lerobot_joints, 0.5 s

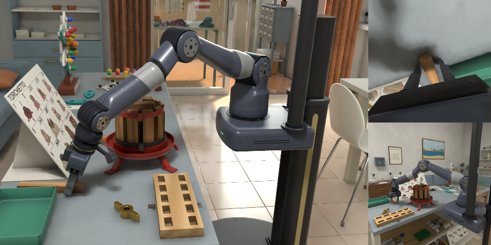R joints -34 76 38 -16 52 48, 669 350 19, 34 -4 -94, 11 99 0, 49. Torso joints 517. Base. Camera 493 1378 587, -13 -93 -35, -99 13 2
{"j1.pos": -33.9, "j2.pos": 75.6, "j3.pos": 38.1, "j4.pos": -16.4, "j5.pos": 51.7, "j6.pos": 48.5, "grip.pos": 44, "t1.pos": 517.0, "forward.pos": 0.0, "left.pos": 0.0, "turn_left.pos": 0.0}

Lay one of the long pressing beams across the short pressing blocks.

{"j1.pos": -33.9, "j2.pos": 75.4, "j3.pos": 38.5, "j4.pos": -16.5, "j5.pos": 51.4, "j6.pos": 48.7, "grip.pos": 2, "t1.pos": 517.0, "forward.pos": 0.0, "left.pos": -0.1, "turn_left.pos": 0.0}
